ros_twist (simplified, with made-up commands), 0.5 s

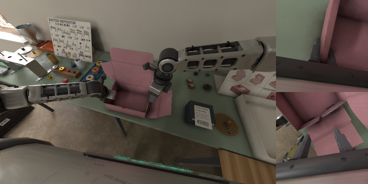R 387 -32 145, 3 6 -100, 91 -41 1, 56. L 424 230 26, 43 -4 -90, -11 -99 0, 9. Base. Head 9 54. Camera 112 11 537, 58 9 -81, 15 -99 0

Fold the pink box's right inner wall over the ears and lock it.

right_twist: {linear: {x: -0.002, y: -0.073, z: 0.018}, angular: {x: 0.13, y: -0.19, z: -0.70}}
right_gripper: {position: 0.049}
left_twist: {linear: {x: 0.000, y: 0.000, z: 0.000}, angular: {x: 0.00, y: 0.00, z: 0.00}}
left_gripper: {position: 0.000}
cmd_vel: {linear: {x: 0.000, y: 0.000}, angular: {z: 0.000}}
head: {pan: 0.00, tilt: 0.00}
